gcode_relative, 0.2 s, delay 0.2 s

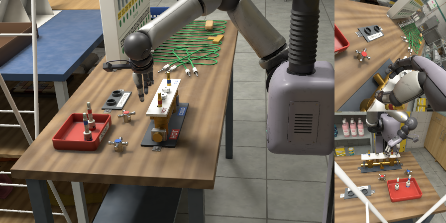R 475 -82 930, -1 0 -100, 10 -99 0, 37, tips 12 15 104, 20 64 105, 5 64 105, -8 33 55. Base. Camera 168 1147 1495, 17 -88 -44, -99 -16 -6

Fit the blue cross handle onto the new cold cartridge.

G91 G1 X14.6 Y25.6 Z-23.8 A-0.1 B0.0 C10.0 S36.8
